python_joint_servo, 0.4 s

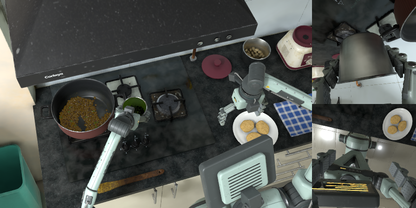R joints 163 17 -108 74 -23 115 -119, 331 -41 409, 0 0 -100, 0 -100 0, 116. L joints 88 69 -53 111 -86 79 10, 577 257 191, 60 -38 -71, 54 84 1, 89. Torso joints 268. Camera -206 439 1573, 49 -17 -86, -29 -96 2
right.servo_j([2.853, 0.302, -1.881, 1.299, -0.407, 2.009, -2.068])
right.gripper.move(0.116)
left.servo_j([1.530, 1.208, -0.917, 1.934, -1.501, 1.376, 0.178])
left.gripper.move(0.089)
torso.move(0.268)

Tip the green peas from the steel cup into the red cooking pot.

left.servo_j([1.546, 1.188, -0.934, 1.775, -1.660, 1.395, 0.139])
left.gripper.move(0.079)
